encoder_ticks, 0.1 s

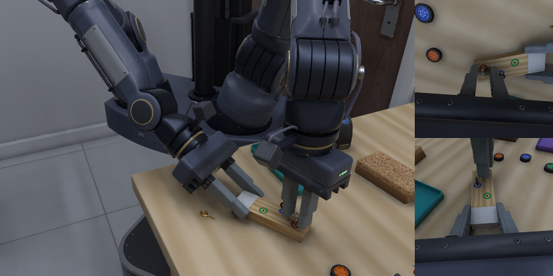R joints -30 61 18 95 111 12 22, 406 297 19, 13 86 -50, 99 -14 1, 39. L joints -7 20 -32 98 -10 57 136, 426 379 42, 0 0 -100, -43 -90 0, 20. Torso joints 380. Camera 867 448 432, -77 -37 -52, -44 90 0
1711,2737,2248,3127,3311,2189,2303,39,1968,2274,1686,3162,1938,2701,3601,20,380

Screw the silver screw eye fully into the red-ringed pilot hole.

1710,2738,2247,3127,3313,2191,2301,0,1926,2285,1628,3161,1967,2699,3900,12,380
